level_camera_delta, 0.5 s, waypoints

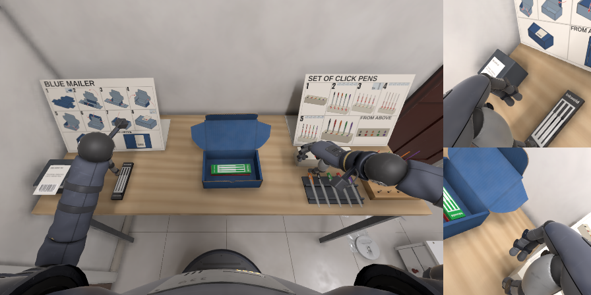R 284 528 312, -8 98 16, -44 -18 88, 32, tips 15 23 125, 23 70 126, 7 70 125, -10 40 66, -21 39 60. L -388 547 301, 0 100 0, 95 0 -32, 62, tips 15 -8 125, 24 -85 126, 6 -85 126, -10 -40 66, -22 -39 60. Base. Head 0 54. Camera 671, 0 81 58, 100 0 0

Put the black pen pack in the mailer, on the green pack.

R500500500500500500499t500500500i500500500m500500500r500500500l501500500 L499529506500498500496t500496500i499501500m500502499r500500500l500500500 B500500500
